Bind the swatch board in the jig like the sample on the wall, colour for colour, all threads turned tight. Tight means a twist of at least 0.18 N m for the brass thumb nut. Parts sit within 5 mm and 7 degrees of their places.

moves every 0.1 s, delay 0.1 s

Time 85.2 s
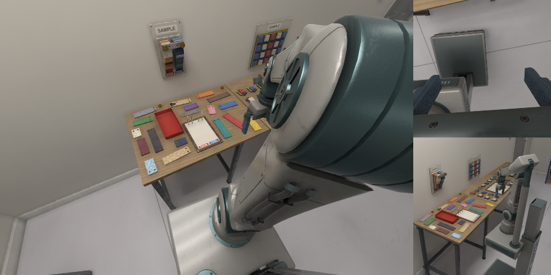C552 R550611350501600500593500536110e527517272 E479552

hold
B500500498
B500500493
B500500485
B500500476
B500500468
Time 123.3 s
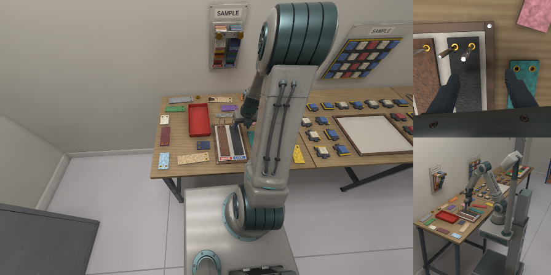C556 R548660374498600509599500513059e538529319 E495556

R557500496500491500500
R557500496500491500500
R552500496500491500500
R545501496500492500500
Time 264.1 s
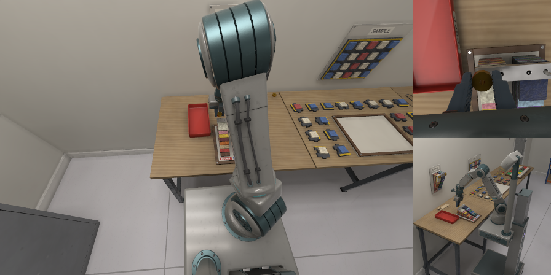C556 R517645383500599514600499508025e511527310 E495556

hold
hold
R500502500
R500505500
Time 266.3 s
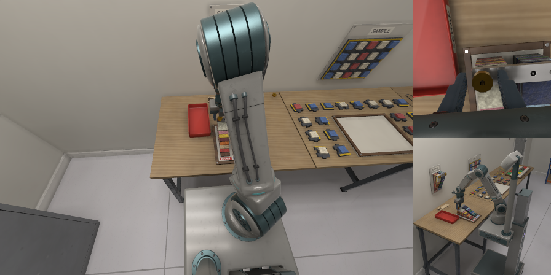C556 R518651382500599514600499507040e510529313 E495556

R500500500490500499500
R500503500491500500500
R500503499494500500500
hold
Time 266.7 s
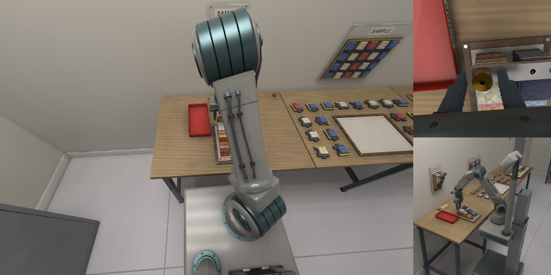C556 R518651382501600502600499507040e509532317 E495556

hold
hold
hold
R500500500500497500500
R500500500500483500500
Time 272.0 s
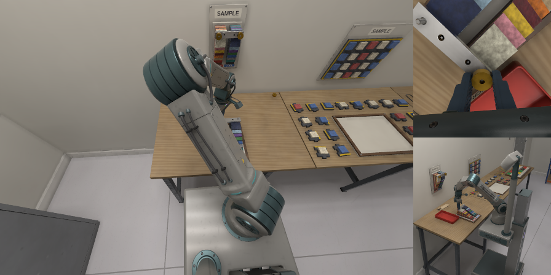C556 R518651382501600500427500432025e483545316 E495556

R501501500500559500500
R501501500499558500500
R501501500500556500500
R500500500500547500500
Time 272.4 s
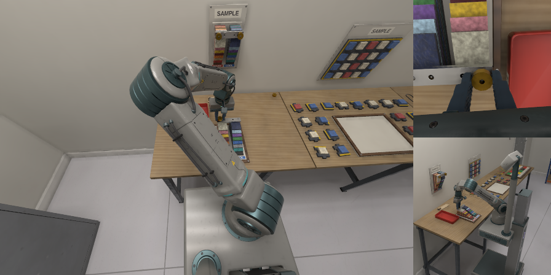C556 R518651382501600500400501500025e476551316 E495556

R500500500500534500500e487515501
R500500500500518500500
R500500500500507500500
hold
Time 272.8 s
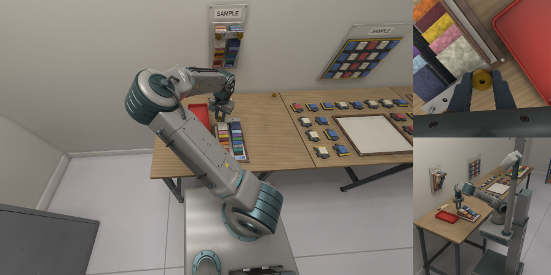C556 R518651382501600500413501549025e471557316 E495556

hold
R500500500500499500515
hold
hold
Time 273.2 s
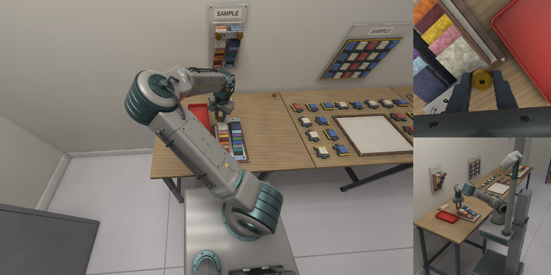C556 R518651382501600500413501550040e471557316 E495556

hold
R500500500500498500500
R500500500500484500500
R500500500500467500500
R501500499500453500500
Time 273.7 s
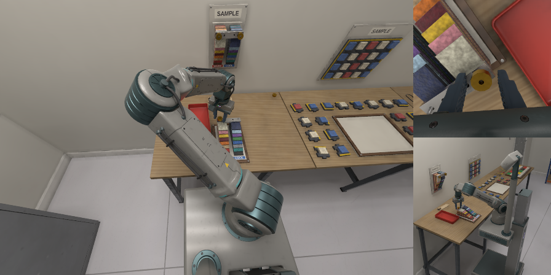C556 R518651382501600500407501535040e473554316 E495556

R500500500500446500500
R500500500500443500500
R500499500500442500500e520483499
R501499500500441500500
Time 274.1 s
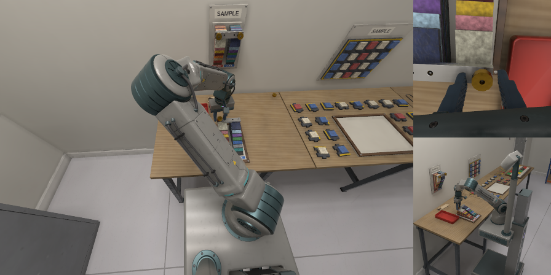C556 R518652382501600500405501469040e479548316 E495556

R500500500500441500500
R500500500500441500500
R500499500500442500500
R500499500500442500500
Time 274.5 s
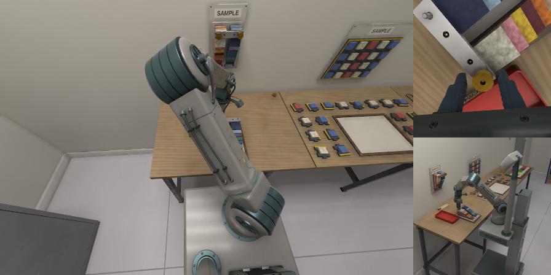C556 R518651382501600499461500408040e489541316 E495556

R500500500500442500500
R500500500500441500500e520490501
R500500500500441500500
R500500500500442500500
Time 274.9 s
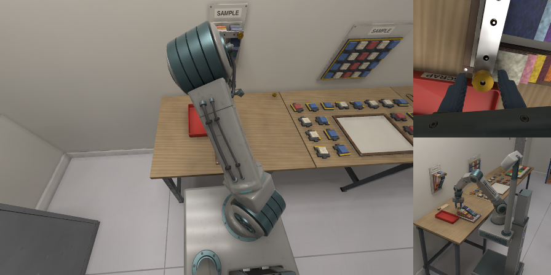C556 R518651382501600500543499410040e498536317 E495556

R500500500500442500500
R500499500500442500500
R500499500500442500500
R501499500500441500500
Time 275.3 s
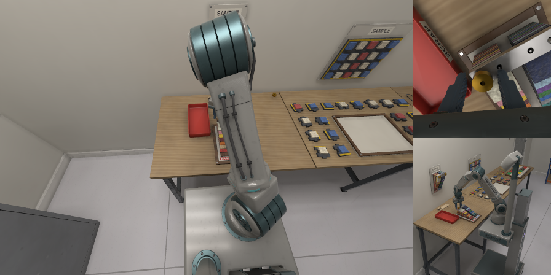C556 R518651382501600500596499472040e507532318 E495556

R500500500500441500500e516496502
R500500500500442500500
R500500499500442500500
R500500500500442500500
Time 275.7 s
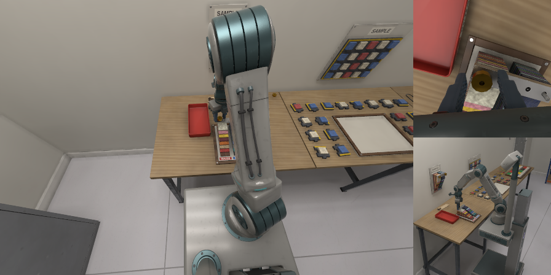C556 R518651382500600500584500554040e515531318 E495556

R500500500500441500500
R500500500500441500500
R500499500500442500500
R500499500500442500500e512499501
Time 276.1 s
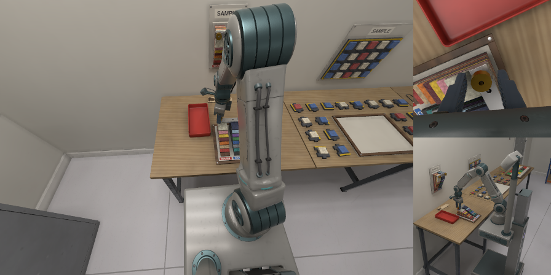C556 R518651382500600500515500599040e523530319 E495556

R500500500500442500500
R500500500500442500500
R501500500500442500500
R500500500500441500500
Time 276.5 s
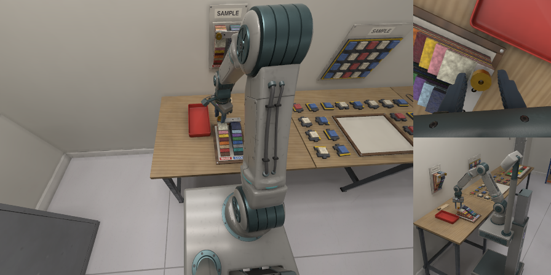C556 R518651382500600500428500570040e530530321 E495556

R500500500500443500500
R500500500500453500500
R500500500500466500460e514501502
R500500500501482500500
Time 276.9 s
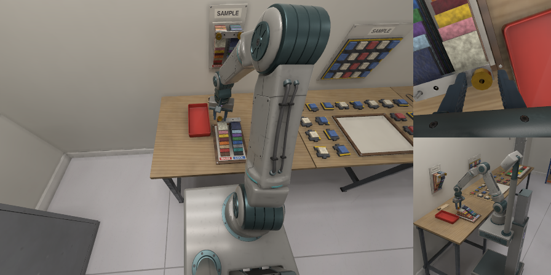C556 R518651382500600499400500509040e535530321 E495556

hold
R500500500500499500500
hold
hold
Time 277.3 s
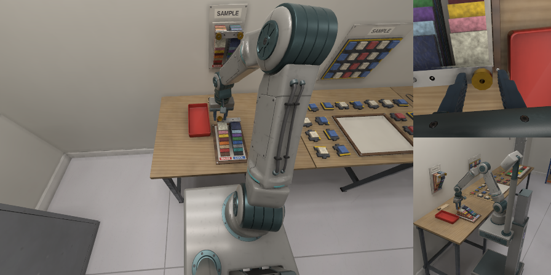C556 R518651382500600500400500492040e537530322 E495556

hold
hold
R500499500500503500500
R500500500500517500500
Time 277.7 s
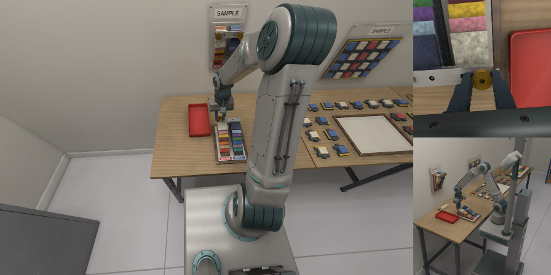C556 R518651382500600500400500492025e537530322 E495556

R500500500500533500500
R500500500500546500500
R500500500500554500500
R500500500500558500500
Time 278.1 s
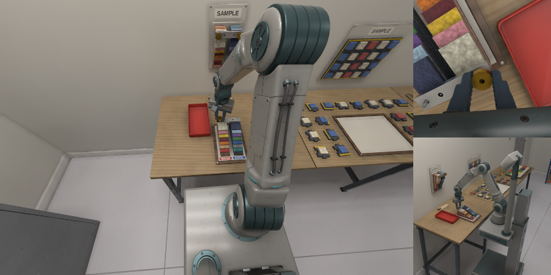C556 R518651382500600500409500542025e534530321 E495556

R499500500500559500500
R499500500500558500500
R499500500501558500500
R499500500501559500500
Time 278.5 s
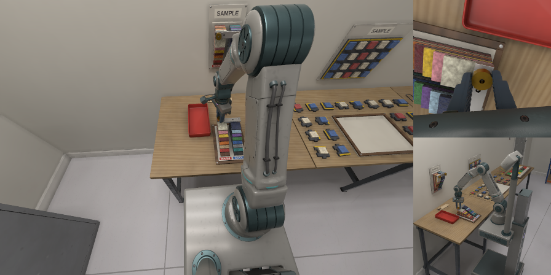C556 R518651382501600500482501598025e527530320 E495556

R499500501500559501500e482501497
R499500501500558501500
R499500501500558500500
R499500501500558500500
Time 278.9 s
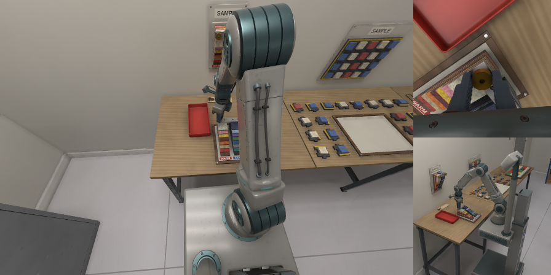C556 R518651381500600499562500579025e520530319 E495556

R499500502500559500500
R499500502500559500500
R500500502500558500500
R500500502501558500500e479504498
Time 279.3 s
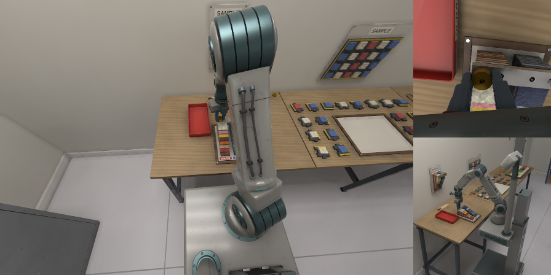C556 R518651381500600499599500516025e515531319 E495556

R500500502501559500500
R500500502500559500500
R501500502500558500500
R501500502500558500500
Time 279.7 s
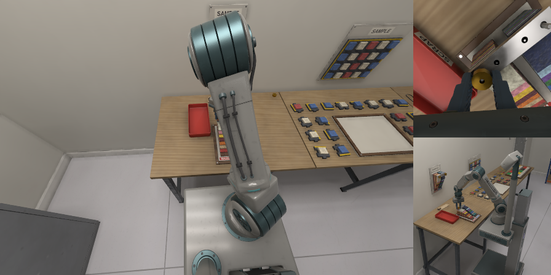C556 R518651381500600499577499437025e507533318 E495556

R501500502500559500500
R501500501500559499500e475511498
R501500501500558499500
R501500501500558499500
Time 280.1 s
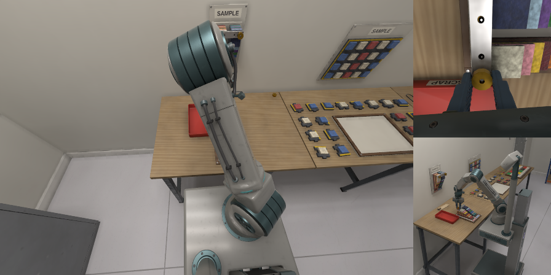C556 R518651381500600499504499400025e498536317 E495556

R502500501500559500500
R502500500500559500500
R501500500500559499500e473518499
R501500500499558499500
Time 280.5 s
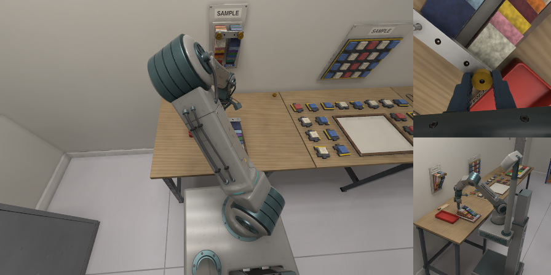C556 R518651382500600500428500431025e489541316 E495556

R501500500499558500500
R501500500500558500500
R501500499500557500500e477521500
R500500499500547500500
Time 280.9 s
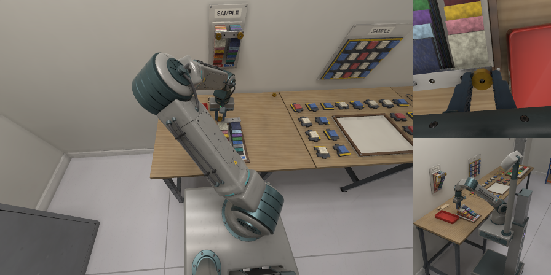C556 R518651382501600500402501518025e477550316 E495556

R500500500500534500500
R500500500500519500500
hold
hold
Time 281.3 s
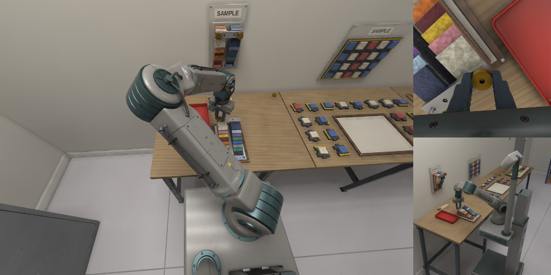C556 R518651382501600500413501549025e473554316 E495556

hold
R500500500500500500515
hold
hold
hold
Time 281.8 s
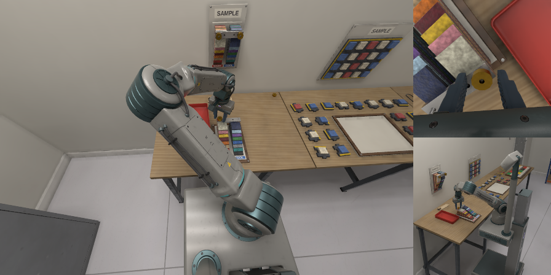C556 R518651382501600500413501549040e473554316 E495556

R501500500500490500500
R501500500500475500500
R500500500500460500500
R500500500500449500500
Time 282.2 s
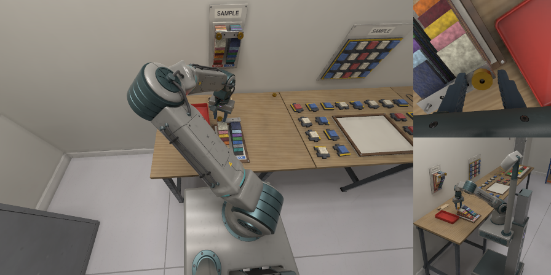C556 R518651382501600500404501527040e477550316 E495556

R500499500500443500500
R500499500500441500500e520483500
R500499500500441500500
R500500500500441500500
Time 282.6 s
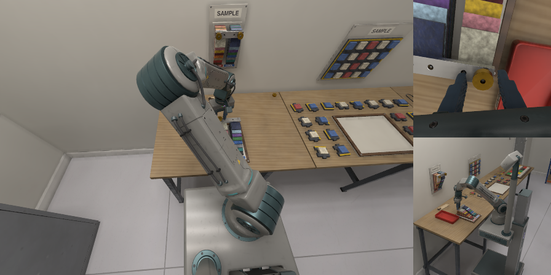C556 R518651382501600500410501457040e483545316 E495556

R500500500500441500500
R500500500500441500500
R500499500500442500500
R500499500500442500500
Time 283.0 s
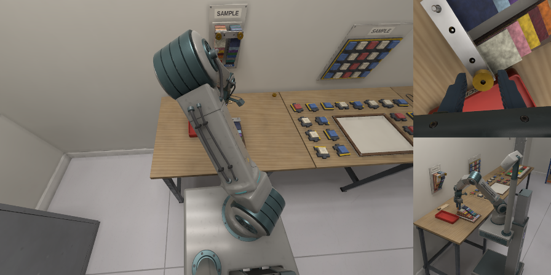C556 R518651382501600499473500404040e493538317 E495556

R500500500500441500500
R500500500500441500500
R500500500500441500500e519493501
R501499500500441500500
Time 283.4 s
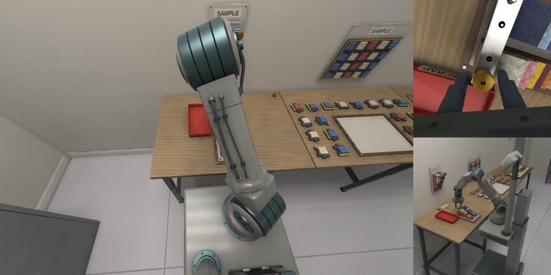C556 R518651382501600500555499416040e503534317 E495556

R500500499500442500500
R500499500500442500500
R500500500500441500500
R500500500500441500500
